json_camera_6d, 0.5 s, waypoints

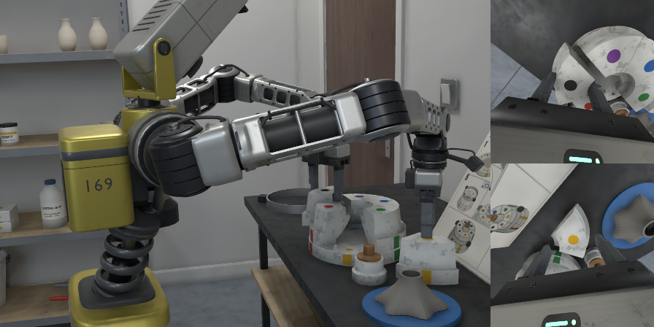R 369 124 1118, 4 98 19, -36 20 -91, 83. L 196 70 1345, 4 98 20, 69 12 -72, 61. Base. Camera 464, -4 -98 -20
{"right": {"position": [0.369, 0.124, 1.118], "rotation": [0.932, 0.033, -0.362, -0.361, 0.195, -0.912], "gripper": 0.083}, "left": {"position": [0.196, 0.070, 1.345], "rotation": [0.727, -0.168, 0.666, 0.686, 0.115, -0.719], "gripper": 0.061}, "base": [0.000, 0.000, 0.000]}

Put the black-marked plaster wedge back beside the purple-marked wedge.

{"right": {"position": [0.370, 0.142, 1.120], "rotation": [0.931, 0.033, -0.362, -0.362, 0.196, -0.912], "gripper": 0.083}, "left": {"position": [0.213, 0.076, 1.329], "rotation": [0.733, -0.167, 0.660, 0.679, 0.117, -0.725], "gripper": 0.048}, "base": [0.000, 0.000, 0.000]}
